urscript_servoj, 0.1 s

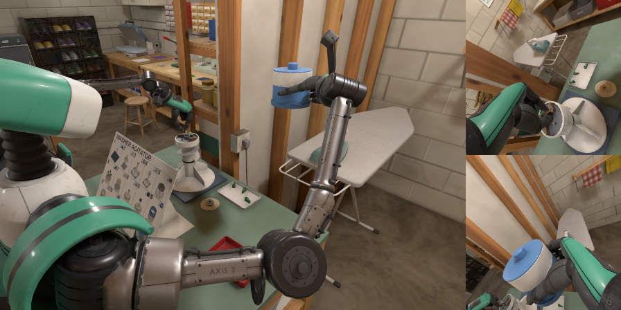R joints 81 39 -31 78 88 -66 58, 624 -151 523, 8 93 -37, 100 -9 -1, 91, tips 15 -11 123, 20 96 126, 3 95 126, -13 93 122, -28 94 107. L joints 130 65 -120 98 95 -54 0, 559 299 289, 8 15 -99, -87 49 0, 1, tips 15 -33 124, 17 -53 126, 6 -44 68, -10 -42 61, -22 -40 54. Torso joints 294. Base. Camera -12 -541 738, 61 61 -50, 71 -71 0
servoj([1.4070, 0.6815, -0.5432, 1.3600, 1.5312, -1.1503, 1.0141]) # right
rq_move(13) # right
set_thumb([0.015, -0.011, 0.123]) # right
set_index([0.020, 0.096, 0.126]) # right
set_middle([0.003, 0.095, 0.126]) # right
set_ring([-0.013, 0.093, 0.122]) # right
set_little([-0.028, 0.094, 0.107]) # right
servoj([2.2731, 1.1267, -2.0906, 1.7187, 1.6552, -0.9474, 0.0085]) # left
rq_move(253) # left
set_thumb([0.015, -0.033, 0.124]) # left
set_index([0.017, -0.053, 0.126]) # left
set_middle([0.006, -0.044, 0.068]) # left
set_ring([-0.010, -0.042, 0.061]) # left
set_little([-0.022, -0.040, 0.054]) # left
set_torso([0.294])
set_base([0.000, 0.000, 0.0000])

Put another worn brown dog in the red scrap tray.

servoj([1.4124, 0.6809, -0.5428, 1.3579, 1.5315, -1.1531, 1.0156]) # right
rq_move(53) # right
set_thumb([0.016, 0.024, 0.127]) # right
set_index([0.020, 0.076, 0.127]) # right
set_middle([0.005, 0.083, 0.126]) # right
set_ring([-0.013, 0.090, 0.123]) # right
set_little([-0.028, 0.095, 0.107]) # right
servoj([2.3181, 1.0456, -2.1658, 1.8321, 1.5115, -0.9160, 0.3612]) # left
rq_move(255) # left
set_thumb([0.016, -0.039, 0.122]) # left
set_index([0.017, -0.049, 0.124]) # left
set_little([-0.021, -0.040, 0.055]) # left
set_torso([0.292])
